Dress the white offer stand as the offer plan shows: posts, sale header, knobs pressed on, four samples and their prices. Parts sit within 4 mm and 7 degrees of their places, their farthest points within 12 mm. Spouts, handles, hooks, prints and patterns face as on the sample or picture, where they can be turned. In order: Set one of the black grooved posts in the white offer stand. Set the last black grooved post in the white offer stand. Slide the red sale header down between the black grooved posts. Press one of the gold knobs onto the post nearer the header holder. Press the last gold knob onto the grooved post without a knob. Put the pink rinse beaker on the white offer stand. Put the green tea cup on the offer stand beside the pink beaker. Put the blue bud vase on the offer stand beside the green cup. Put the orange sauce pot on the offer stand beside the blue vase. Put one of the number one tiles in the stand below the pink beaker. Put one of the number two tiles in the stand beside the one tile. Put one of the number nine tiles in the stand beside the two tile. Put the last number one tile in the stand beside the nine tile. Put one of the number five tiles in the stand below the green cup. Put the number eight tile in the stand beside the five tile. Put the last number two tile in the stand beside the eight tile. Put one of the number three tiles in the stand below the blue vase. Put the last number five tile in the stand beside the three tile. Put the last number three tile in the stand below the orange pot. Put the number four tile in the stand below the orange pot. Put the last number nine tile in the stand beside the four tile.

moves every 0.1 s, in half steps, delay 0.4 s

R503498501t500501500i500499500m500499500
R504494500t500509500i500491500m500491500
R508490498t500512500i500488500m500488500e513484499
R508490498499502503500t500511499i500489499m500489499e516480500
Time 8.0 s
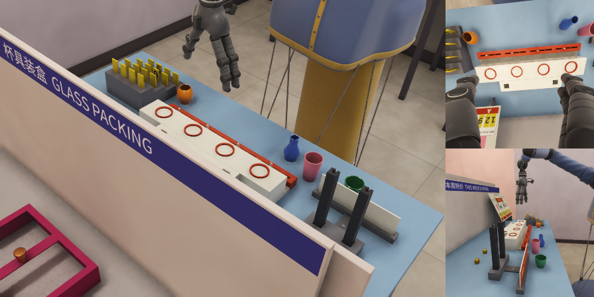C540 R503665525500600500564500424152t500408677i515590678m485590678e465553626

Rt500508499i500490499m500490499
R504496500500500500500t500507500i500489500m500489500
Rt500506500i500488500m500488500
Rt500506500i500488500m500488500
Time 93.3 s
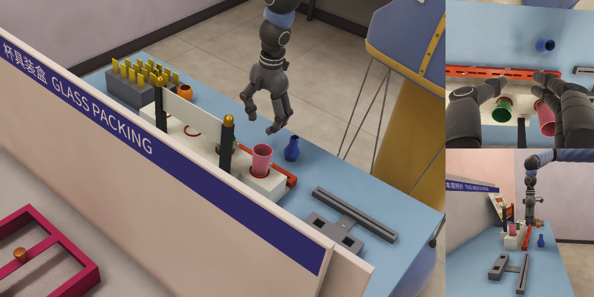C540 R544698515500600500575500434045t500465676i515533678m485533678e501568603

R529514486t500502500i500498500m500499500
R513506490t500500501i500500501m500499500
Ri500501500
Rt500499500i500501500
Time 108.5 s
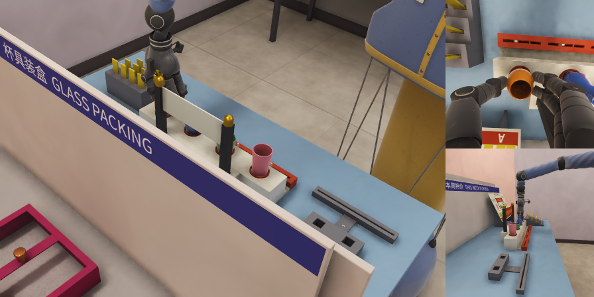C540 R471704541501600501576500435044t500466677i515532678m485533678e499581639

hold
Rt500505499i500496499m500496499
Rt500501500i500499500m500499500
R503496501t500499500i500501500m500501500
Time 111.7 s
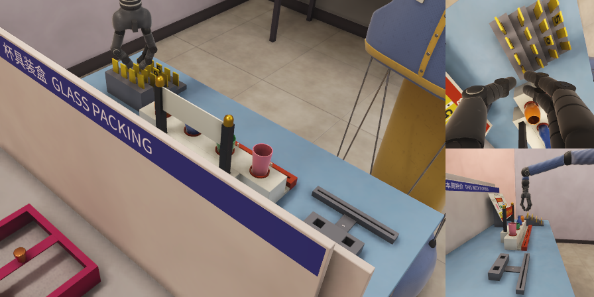C540 R447690571501600501594499534012t500482677i515517678m485517678e505570656

R476510535501466502500
R482512524501472502500
R487512514498480501500e494530506
R496506505498488501500e494530506
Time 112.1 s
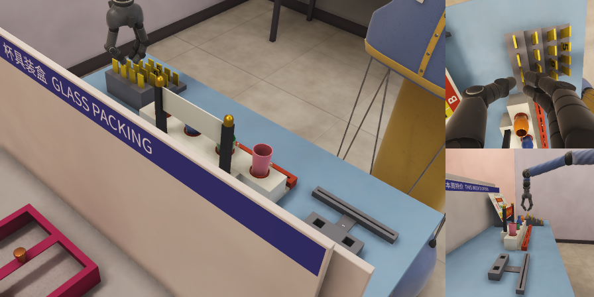C540 R440692579501600502581498558012t500482677i515517678m485517678e506570658

hold
R504496500501500502500
hold
R503498501
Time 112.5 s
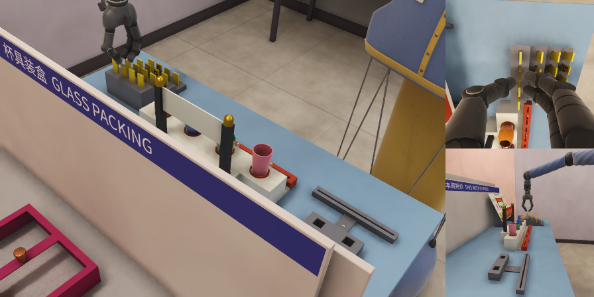C540 R435695585501600501567499574012t500482677i515517678m485517678e506572660

R503508501
R503520501
R502526499
R502524499500500500500t500504500i500495500m500496500
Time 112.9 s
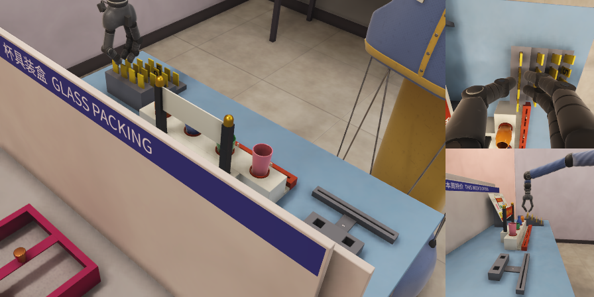C540 R435695585500600501566499575012t500482677i515517678m485517678e506574661

R503514498t500505500i500494500m500495500
R504504500t500505500i500494500m500495500
Rt500505500i500494500m500495500
Rt500505500i500495500m500495500
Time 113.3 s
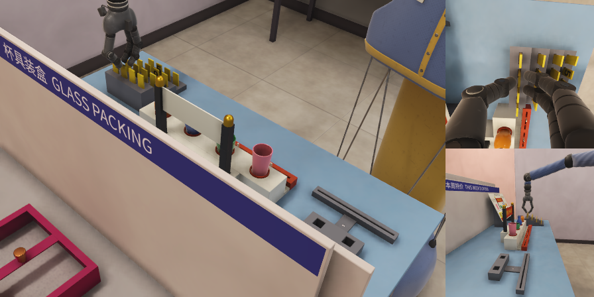C540 R435701585500600502566499575012t500482677i515517678m485517678e505576660

Rt500500499i500499499m500498500
R502494499t500504498i500496498m500497499
R502484499t500508496i500493496m500495497
R504472500t500511495i500491496m500493496
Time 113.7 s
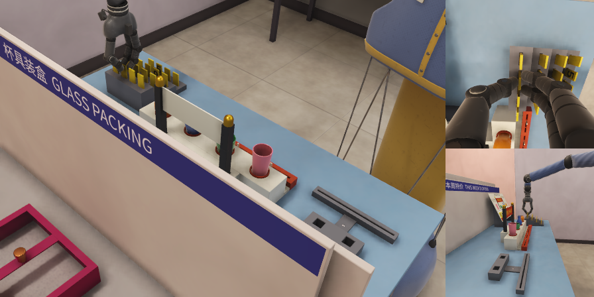C540 R435702585500600502566499575002t500487677i515511679m485512678e505577660

R510462506
R520454511t500510496i500492497
R539450512
R555454507
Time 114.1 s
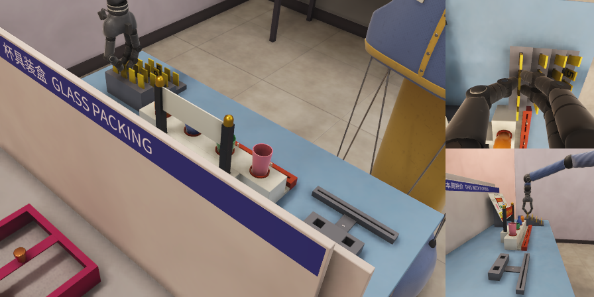C540 R435701585500600502566499575001t500487677i515510678m485511678e505576660

R572456493502500499500e514482524
R584462477e511482515
R590468459e506488506
R592474451e501492497
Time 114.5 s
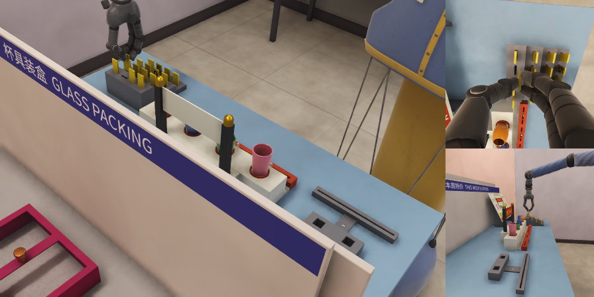C540 R439693587500600501566499575000t500488676i515510678m485511678e507573666

R591482445e495492484
R590486440e493490476
R590488436e491490468
R587492435e489492465
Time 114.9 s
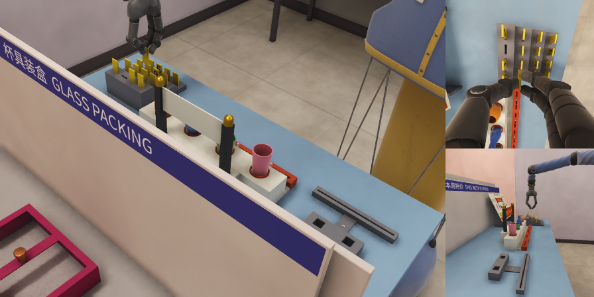C540 R456685583499600502566499575000t500488676i515510678m485511678e511569671

R586496433e486494457
R585498432e485494451
R584500430e485494446
R582500431e485496439
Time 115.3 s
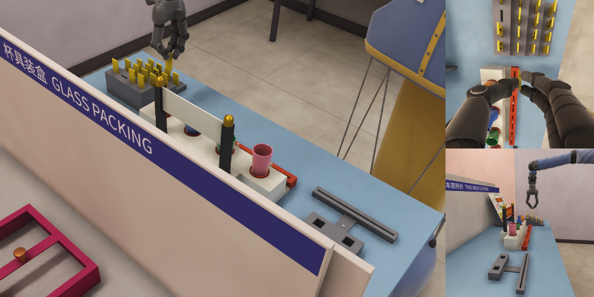C540 R475682570499600502566499575000t500488676i515510678m485511678e510566667

R581502432501500497500e484498437
R581504429e485498430
R580508428e486498425
R579508429e488502424
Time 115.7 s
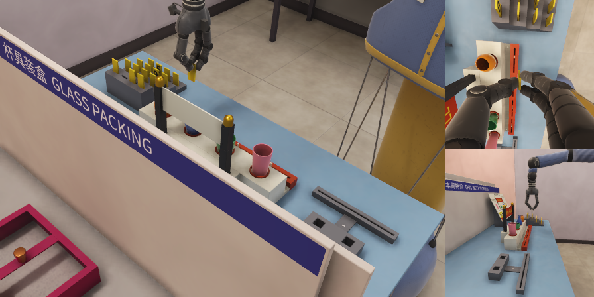C540 R493682555499600502566499575000t500488676i515510678m485511678e507563656

R580508430e490504423
R580512430e491508417
R578514427e493508413
R576518428e497508411
